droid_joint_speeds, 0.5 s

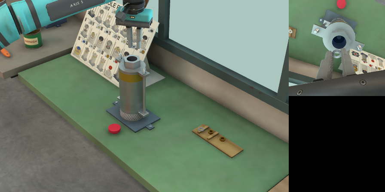R joints 13 22 57 0 100 -52, 840 -176 1093, 0 -1 -100, -63 78 0, 18. Camera 85 -1229 1779, 50 66 -57, 80 -60 0

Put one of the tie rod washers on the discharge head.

[-0.10, -0.10, 0.30, 0.00, -0.19, 0.11, 0.89]
